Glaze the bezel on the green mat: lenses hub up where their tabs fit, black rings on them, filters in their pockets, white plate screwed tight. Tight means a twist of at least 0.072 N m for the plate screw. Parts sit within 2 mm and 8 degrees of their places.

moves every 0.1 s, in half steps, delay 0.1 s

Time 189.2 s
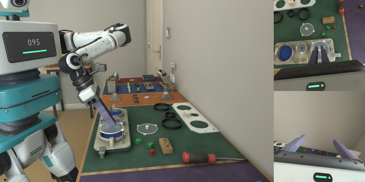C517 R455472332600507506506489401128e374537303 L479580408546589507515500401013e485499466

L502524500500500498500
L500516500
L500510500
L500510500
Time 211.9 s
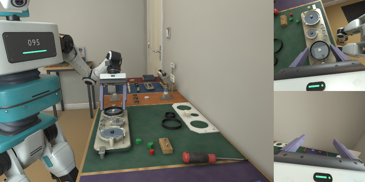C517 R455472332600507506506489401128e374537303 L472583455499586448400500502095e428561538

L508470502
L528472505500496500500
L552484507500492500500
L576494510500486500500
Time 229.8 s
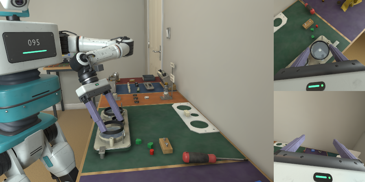C517 R455472332600507506506489401128e374537303 L479580407544586474448500414088e487514489

L500514498
L500508500
hold
hold
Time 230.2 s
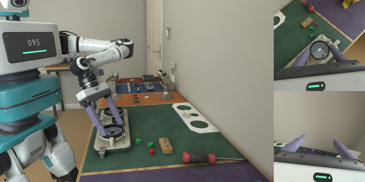C517 R455472332600507506506489401128e374537303 L479583407544586474448500414088e487515489

L500500500500500500510
L500500500500500500507
hold
hold
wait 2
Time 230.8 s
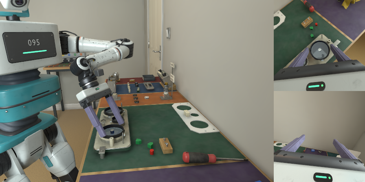C517 R455472332600507506506489401128e374537303 L479583407544586474448500414095e487515489

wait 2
L502478500
L508458500500498502500
L530460495506490512500
L556474491515482524500
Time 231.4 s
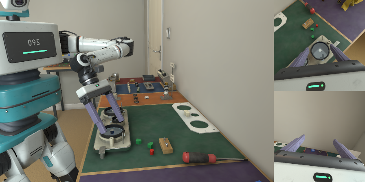C517 R455472332600507506506489401128e374537303 L480578407543587475450500414095e488511489

L574492486517474534500
L582512484515472538500
L566526488511478530500
L544530493506484520500
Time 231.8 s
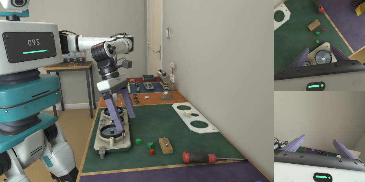C517 R455472332600507506506489401128e374537303 L496577404522597492467500406095e488510484

L522520497
L506508500500498502500
hold
hold
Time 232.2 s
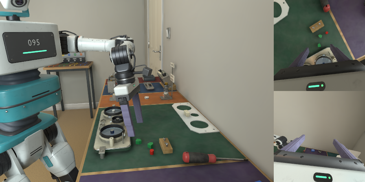C517 R455472332600507506506489401128e374537303 L500581404516599495472500404095e488511482

L504506500500500498460
L504514500500500498460
L504522500500498500460
L506526500
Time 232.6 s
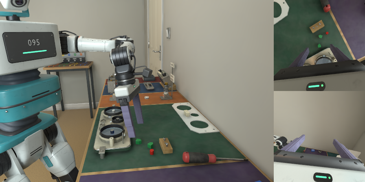C517 R455472332600507506506489401128e374537303 L501583404517598495472500404095e488513482

L506528498
L506528498500500498460
L504526500500498498472
L504524500
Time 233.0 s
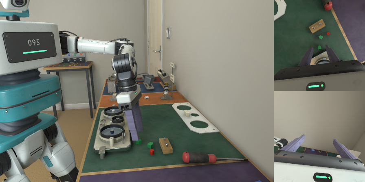C517 R455472332600507506507489401128e374537303 L502588403517598495473500404055e487515481

L504518498
L502512500
L502510500
L502508500
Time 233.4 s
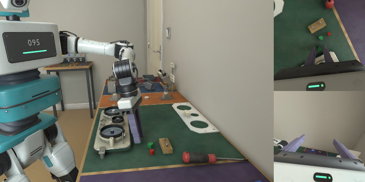C517 R455472332600507506506489401128e374537303 L503592403517598495474500404028e487517481

hold
L500502500
hold
hold
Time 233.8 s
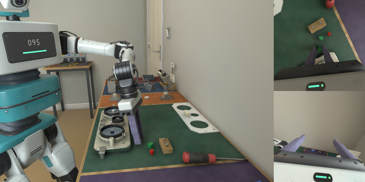C517 R455472332600507506506489401128e374537303 L503594403517598495474500404028e487518481

L502500500500500500483
hold
hold
hold
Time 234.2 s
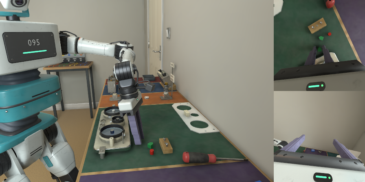C517 R455472332600507506506489401128e374537303 L503594403517598495474500404016e487518481

hold
hold
L500500500500500500495
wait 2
L498478500500502500500
L494454502500506500500e504472508
L482440508500524500500e505464524
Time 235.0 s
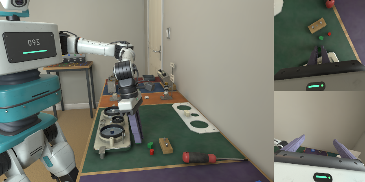C517 R455472332600507506507489401128e374537303 L503590403517598495472500404015e487515482

L466438517500544500500e505462534
L451450525500556502500e503470544
L437470531502560502500e499488546
L431482534502560502500e497496544
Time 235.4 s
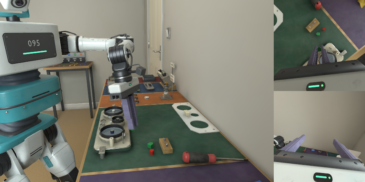C517 R455472332600507506506489401128e374537302 L494579407515598489441500419015e488509491

L429494534500560502500e495500542
L429502534500560502500e495498544
L429504534500560500500
L429508534502560500500
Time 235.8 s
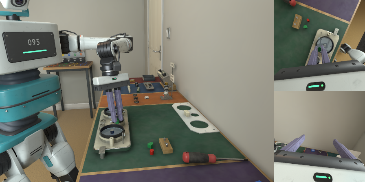C517 R455472332600507506507489401128e374537303 L478577415508598484411500454015e486509501

L433514534502556502500
L451526525502540502500
L468532515500524502500
L484520506
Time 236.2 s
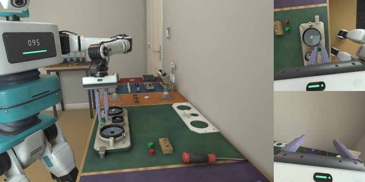C517 R455472332600507506507489401128e374537302 L466580421503598483401500486015e486511504

L496506502500502500500
hold
hold
L502514498500498500500
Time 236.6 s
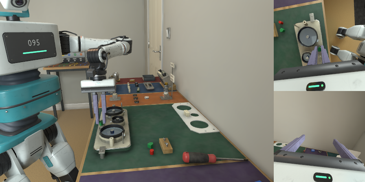C517 R455472332600507506506489401128e374537302 L464583421501598482400500491015e485512505

L502526498500496500500
L500524498
L500516500
L500510500
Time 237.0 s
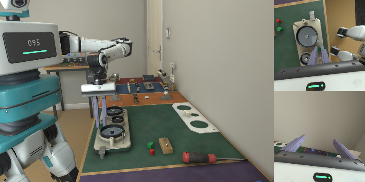C517 R455472332600507506506489401128e374537302 L464588421502598482401500489015e485515505

hold
hold
L502502500500500500510
L502502500500500500508
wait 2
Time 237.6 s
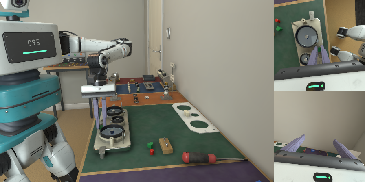C517 R455472332600507506506489401128e374537302 L465588421502598482401500490025e485515505

L500500500
hold
hold
hold
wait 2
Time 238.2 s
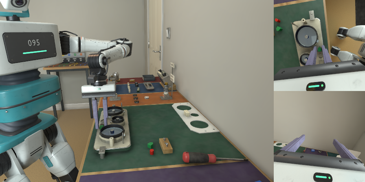C517 R455472332600507506506489401128e374537302 L464588421502598482401500489023e485515505

L502482500
L506462496
L522456485496494500500
L543460471490490498500
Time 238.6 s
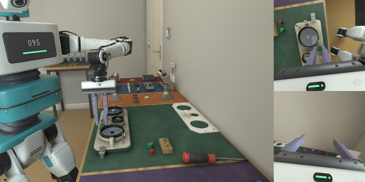C517 R455472332600507506506489401128e374537302 L467582420502598481401500488023e485512505

L565472456484484498500
L577486448478480497500
L583496446476478495500
L583500446476476493500
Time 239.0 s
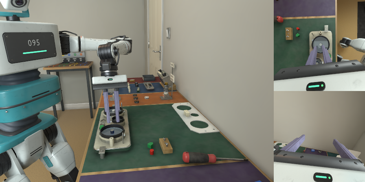C517 R455472332600507506506489401128e374537302 L483578409508594468403499474023e485513506

L583500444478476491500e502510492
L583502444478478491500
L581506446478478491500
L573510450480480490500
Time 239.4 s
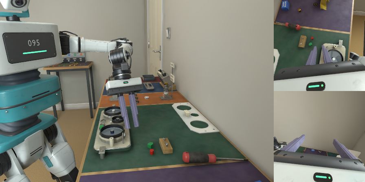C517 R455472332600507506506489401128e374537302 L501578397520587455410499457023e485516503

L555516463486486492500
L535518475492494494500
L518514488
hold
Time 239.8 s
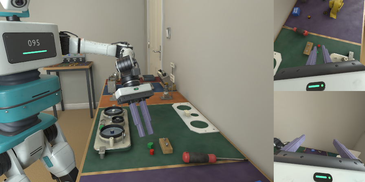C517 R455472332600507506506489401128e374537302 L510582392527583451412500452023e486520499

hold
hold
L506516492
L512532482
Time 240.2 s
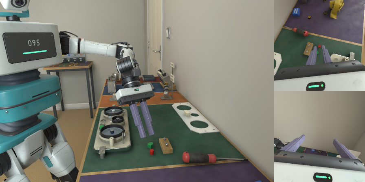C517 R455472332600507506506489401128e374537302 L511583391527583451412500452023e486521499

L513542476
L513540476
L510532482
L506520490
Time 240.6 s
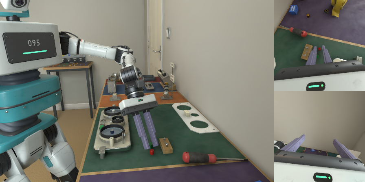C517 R455472332600507506506489401128e374537302 L513591386527583451412500452023e485525493

L504508496
hold
hold
L500500500500500500487
hold
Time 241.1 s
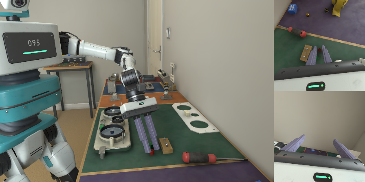C517 R455472332600507506506489401128e374537302 L514592385527583451412500452023e485525492

hold
hold
hold
hold
L500478500500500500496
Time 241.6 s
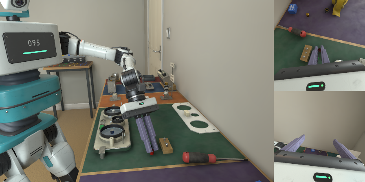C517 R455472332600507506506489401128e374537302 L514593385527583451412500452013e485525492

L498454500500498502500
L494432500496490508500
L488422502492480516500
L480436506489468526500
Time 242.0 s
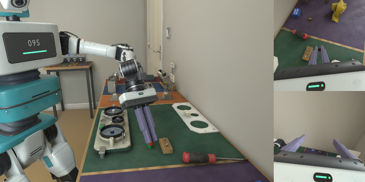C517 R455472332600507506507489401128e374537302 L512579386526583450417493445013e486520494

L474462507487458534500
L472478505487454536500
L474486507487454538500
L474494509487454538500e496508514
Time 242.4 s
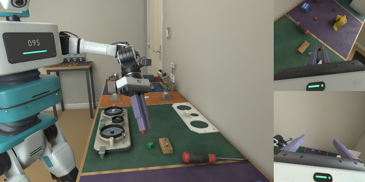C517 R455472332600507506507489401128e374537302 L507572387520584449445467423013e486520496

L474498509487454538500e496506514
L474498509489454536500
L476500509491454536500
L478500511491452538500
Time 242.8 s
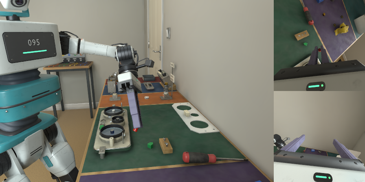C517 R455472332600507506507489401128e374537303 L501572389514584448486449415013e485522499

L476498511491452538500
L476498511491454538500
L478498511493454538500
L480498512495452538500
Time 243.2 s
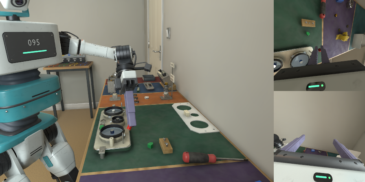C517 R455472332600507506507489401128e374537303 L496572391509584446532446422013e484526502

L478496513495452538500
L478496513495454538500
L480496514495454538500
L482496514495452538500
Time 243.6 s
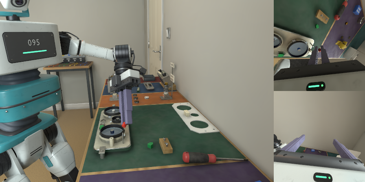C517 R455472332600507506507489401128e374537303 L491571394504583445572459443013e482528505

L480496514497452538500
L480496514499452538500
L482496514499454540500e494502516
L482494514499454540500e494500518
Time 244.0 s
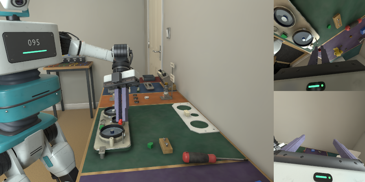C517 R455472332600507506507489401128e374537303 L487570398500583444595483475013e481530509

L482494516499452538500
L482494518501452538500
L482494516501452538500
L484494516501454538500
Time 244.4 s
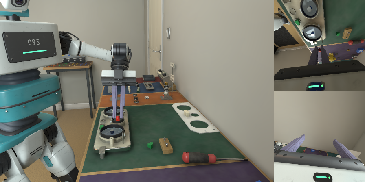C517 R455472332600507506507489401128e374537303 L483568401497582443599512512013e479531513

L484494518501454538500
L484494518503452540500
L484494518505452540500
L484494520505454538500
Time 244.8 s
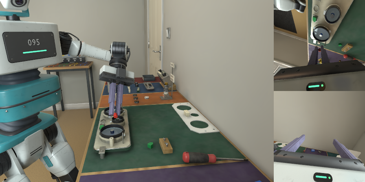C517 R455472332600507506507489401128e374537303 L480567405493582443580539546013e477531516

L484494520503452538500
L484494520505452538500
L484494520505454538500
L484494520507452538500
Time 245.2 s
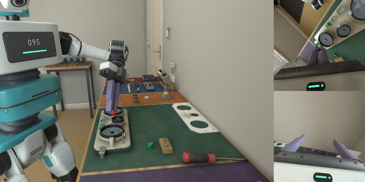C517 R455472332600507506507489401128e374537303 L476565410491581442544555571013e475532521

L484494520507452538500e493492522
L485494522507452538500e492488520
L485494522507452538500
L487494522507452538500
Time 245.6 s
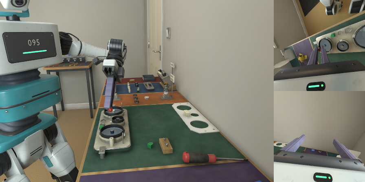C517 R455472332600507506507489401128e374537303 L473564415489581443499558582013e473530526

L485494522509454538500
L485496522509454538500
L485496522509452536500
L485494522511452536500
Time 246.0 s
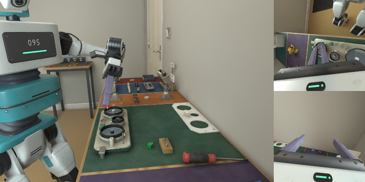C517 R455472332600507506507489401128e374537303 L469563420487581443454546576013e470528530

L485496522511452536500
L485500522511452536500
L485506524511450536500
L485516524511450536500
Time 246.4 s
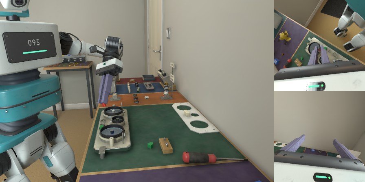C517 R455472332600507506507489401128e374537303 L466563424485582445423526558013e468527533

L485530524511454534500
L486558520511464526500
L490578512508474518500
L496572506504484510500
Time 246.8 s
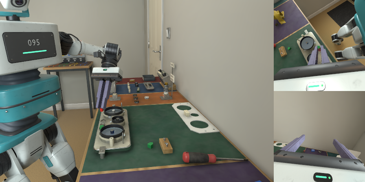C517 R455472332600507506507489401128e374537303 L463575429484583446405501530013e462528539

L500554502
L500530502
hold
hold
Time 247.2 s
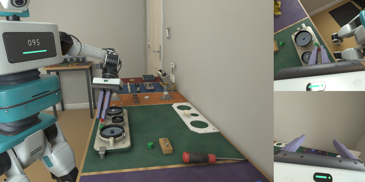C517 R455472332600507506507489401128e374537303 L463582430484583446404500528013e461530540

hold
hold
L500512498
L500522496
L500522498
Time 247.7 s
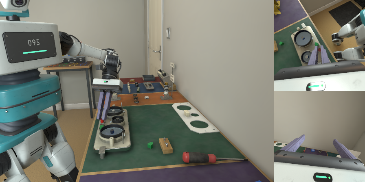C517 R455472332600507506506489401128e374537303 L463585429484583446404500528013e460531540

L500516500
L500510502
hold
L500500500
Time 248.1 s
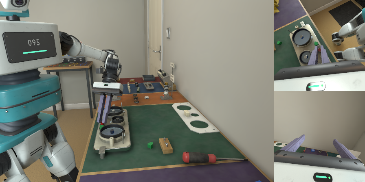C517 R455472332600507506506489401128e374537303 L463587429484583446404500528013e460532540

hold
L500500500500500500510
L500500500500500500508
hold
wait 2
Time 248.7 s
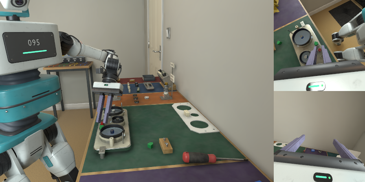C517 R455472332600507506506489401128e374537303 L463587429484583446404500528021e460532540

hold
L502480498
L508464494500502500500
L530462481504506498500e533496467
L555470465510512498500e554508435
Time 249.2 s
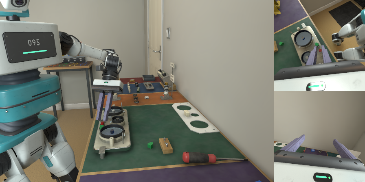C517 R455472332600507506506489401128e374537303 L464583429484583446404500528021e461531539

L575482452516520496500e570510402
L585492444520526492500
L587496442522528487500
L587500442522528487500
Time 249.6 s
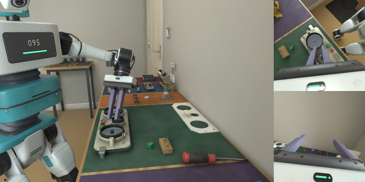C517 R455472332600507506506489401128e374537302 L479579419480589458409499542021e475532519

L591502444520528486500
L591502444520528484500
L589504444518528484500
L585506446516524484500
